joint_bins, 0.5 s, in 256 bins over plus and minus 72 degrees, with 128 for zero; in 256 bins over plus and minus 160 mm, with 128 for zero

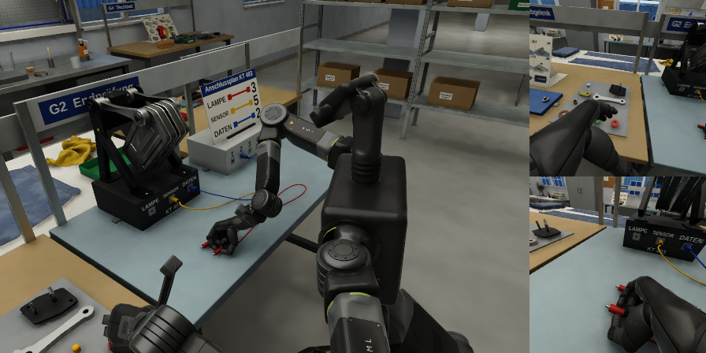R joints 107 25 -124 131 -152 69 -26, 417 -9 -3, 14 48 -87, 96 -28 0, 5, tips 17 32 106, 18 60 108, 6 43 74, -10 40 66, -21 39 59. L joints 89 107 -75 121 -66 48 -147, 379 371 171, 11 -63 -76, -98 -17 0, 96, tips 15 12 123, 21 -106 124, 4 -106 125, -13 -107 122, -28 -104 102. Torso joints 240. Base. Camera 20 753 757, 27 -82 -50, -95 -31 0

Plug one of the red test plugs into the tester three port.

128 128 128 128 128 128 128 0 129 135 125 129 120 124 128 128 125 128 128 125 129 128 126 128 128 128 128 128 128 128 255 128 128 128 128 128 128 128 128 128 128 128 128 128 128 128 128 128 128 128
